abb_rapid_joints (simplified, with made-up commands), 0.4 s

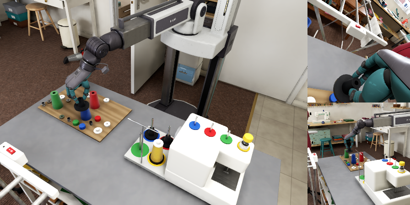R joints 7 87 143 -9 -50 14, 778 -100 197, 0 0 -100, 95 -31 0, 16, tips 15 30 122, 24 63 122, 6 58 123, -8 29 64, -17 30 57. Torso joints 694. Base. Camera 1201 523 798, -65 -39 -65, -56 82 6
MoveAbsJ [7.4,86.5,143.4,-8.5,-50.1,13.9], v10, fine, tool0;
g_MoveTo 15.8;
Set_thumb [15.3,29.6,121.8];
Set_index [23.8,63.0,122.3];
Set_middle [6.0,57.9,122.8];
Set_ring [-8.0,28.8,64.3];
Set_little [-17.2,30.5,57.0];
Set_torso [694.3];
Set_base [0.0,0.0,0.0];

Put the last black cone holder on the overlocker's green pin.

MoveAbsJ [-0.3,87.1,120.2,-6.1,-50.2,10.5], v300, fine, tool0;
g_MoveTo 0.7;
Set_thumb [15.4,40.0,118.7];
Set_index [23.3,60.0,121.6];
Set_middle [5.9,50.9,119.9];
Set_ring [-8.2,28.9,63.1];
Set_little [-16.1,30.5,57.4];
Set_base [0.0,0.3,0.0];
